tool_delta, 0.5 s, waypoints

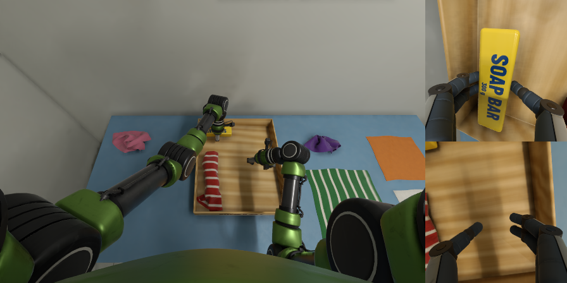R 217 770 320, 1 98 21, 100 0 -8, 45, tips 0 -31 145, 12 31 147, -12 31 146. L 24 831 537, 0 94 34, 0 34 -94, 46, tips 0 31 145, 12 -33 147, -12 -33 147. Base. Head 0 60. Camera 880, 0 87 49, 100 0 0

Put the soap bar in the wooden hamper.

R500499500500500500499t500500500i500499500m500500500 L500504509496500500485t500478493i500518496m500518496 B500500500 E496499
